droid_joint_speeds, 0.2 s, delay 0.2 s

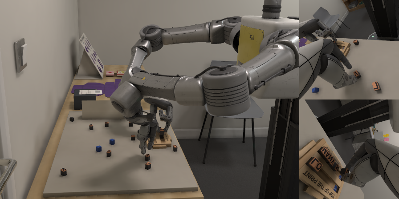R joints 76 39 -98 91 -41 60 29, 448 22 70, 0 55 -84, -100 0 0, 4, tips 16 35 135, 17 63 136, 7 47 74, -11 45 66. L joints 64 58 -71 107 115 -68 -75, 524 172 62, 0 0 -100, 60 80 0, 10, tips 15 -32 135, 16 -69 136, 6 -46 80, -10 -44 71. Torso joints 718. Base. Camera 646 1222 577, -11 -95 -31, -99 11 3

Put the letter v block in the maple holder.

[-0.01, 0.00, 0.00, -0.01, 0.00, 0.00, -0.01, 1.00, 0.000, 0.000, 0.000, 0.000, 0.000, 0.000, 0.000, 0.000, 0.000, 0.000, 0.000, 0.000, 0.00, 0.00, 0.00, 0.00, 0.00, 0.00, 0.00, 0.91, 0.000, 0.000, 0.000, -0.005, -0.002, -0.005, 0.000, 0.000, 0.000, 0.000, 0.000, 0.000, 0.000, 0.000, 0.000, 0.00]
